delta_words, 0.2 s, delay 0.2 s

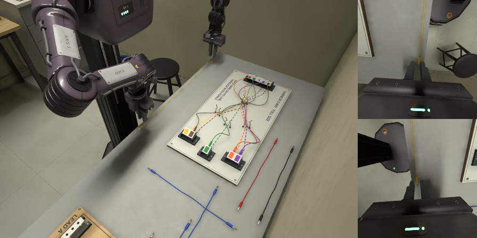R -161 714 671, 0 100 1, 81 0 -58, 15. L 179 714 1148, -1 100 -1, -82 0 58, 15. Base. Camera 772, -1 74 68, 100 1 0

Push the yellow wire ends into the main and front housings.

R left 4 down 6 tipnear 1 L left 4 down 6 away 4 tipaway 1 B500500500
